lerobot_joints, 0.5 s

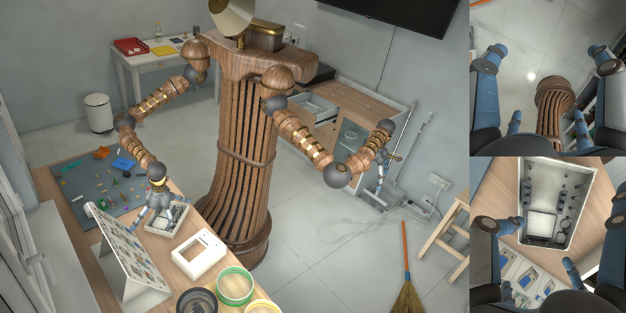R joints 24 67 -91 98 67 -92 -1, 629 17 87, 0 1 -100, 28 96 1, 115, tips 0 -73 179, 145 0 158, 0 63 179, -146 0 157. L joints 62 76 87 115 -79 -99 53, -153 714 211, 0 -1 -100, 66 75 0, 195, tips 0 110 179, 110 0 179, 0 -110 179, -110 0 179. Torso joints 347. Base. Camera 1322 836 1279, -66 -42 -62, -57 82 6
{"right_j1.pos": 24.4, "right_j2.pos": 66.8, "right_j3.pos": -90.6, "right_j4.pos": 98.2, "right_j5.pos": 67.1, "right_j6.pos": -92.0, "right_j7.pos": -0.5, "right_grip.pos": 59, "right_thumb_x.pos": 0.0, "right_thumb_y.pos": -72.6, "right_thumb_z.pos": 179.3, "right_index_x.pos": 145.2, "right_index_y.pos": 0.0, "right_index_z.pos": 158.4, "right_middle_x.pos": 0.0, "right_middle_y.pos": 62.5, "right_middle_z.pos": 179.0, "right_ring_x.pos": -146.1, "right_ring_y.pos": 0.0, "right_ring_z.pos": 157.3, "left_j1.pos": 61.9, "left_j2.pos": 76.1, "left_j3.pos": 86.8, "left_j4.pos": 115.4, "left_j5.pos": -78.9, "left_j6.pos": -99.0, "left_j7.pos": 52.7, "left_grip.pos": 100, "left_thumb_x.pos": 0.0, "left_thumb_y.pos": 109.7, "left_thumb_z.pos": 178.9, "left_index_x.pos": 109.8, "left_index_y.pos": 0.0, "left_index_z.pos": 178.8, "left_middle_x.pos": 0.0, "left_middle_y.pos": -109.8, "left_middle_z.pos": 178.8, "left_ring_x.pos": -109.8, "left_ring_y.pos": 0.0, "left_ring_z.pos": 178.8, "t1.pos": 347.1, "forward.pos": 0.0, "left.pos": 0.0, "turn_left.pos": 0.0}

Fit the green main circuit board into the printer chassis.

{"right_j1.pos": 34.7, "right_j2.pos": 61.6, "right_j3.pos": -87.5, "right_j4.pos": 102.0, "right_j5.pos": 62.7, "right_j6.pos": -97.6, "right_j7.pos": 36.6, "right_grip.pos": 38, "right_thumb_x.pos": 0.0, "right_thumb_y.pos": -50.1, "right_thumb_z.pos": 179.3, "right_index_x.pos": 146.1, "right_index_y.pos": 0.0, "right_index_z.pos": 157.6, "right_middle_x.pos": 0.0, "right_middle_y.pos": 39.7, "right_middle_z.pos": 179.0, "right_ring_x.pos": -145.5, "right_ring_y.pos": 0.0, "right_ring_z.pos": 157.6, "left_j1.pos": 61.8, "left_j2.pos": 76.1, "left_j3.pos": 86.8, "left_j4.pos": 115.4, "left_j5.pos": -78.8, "left_j6.pos": -99.0, "left_j7.pos": 52.7, "left_grip.pos": 100, "left_thumb_x.pos": 0.0, "left_thumb_y.pos": 109.7, "left_thumb_z.pos": 178.9, "left_index_x.pos": 109.8, "left_index_y.pos": 0.0, "left_index_z.pos": 178.8, "left_middle_x.pos": 0.0, "left_middle_y.pos": -109.8, "left_middle_z.pos": 178.8, "left_ring_x.pos": -109.8, "left_ring_y.pos": 0.0, "left_ring_z.pos": 178.8, "t1.pos": 347.4, "forward.pos": 0.1, "left.pos": -0.1, "turn_left.pos": 0.0}
